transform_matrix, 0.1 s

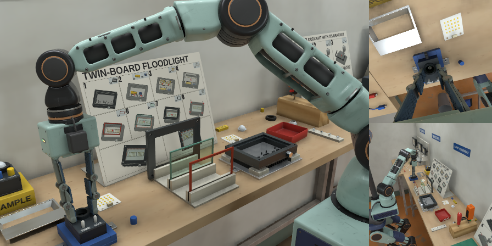R 390 470 70, -13 0 -99, -2 -100 0, 32. Base. Camera -226 703 483, 73 -59 -35, -63 -77 0
matrix: 0.991 -0.021 -0.129 0.390 -0.021 -1.000 0.004 0.470 -0.129 -0.001 -0.992 0.070; gripper: 0.032
base: 0.000 0.000 0.000

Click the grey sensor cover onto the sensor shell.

matrix: 0.991 -0.021 -0.129 0.390 -0.021 -1.000 0.004 0.469 -0.129 -0.001 -0.992 0.069; gripper: 0.044
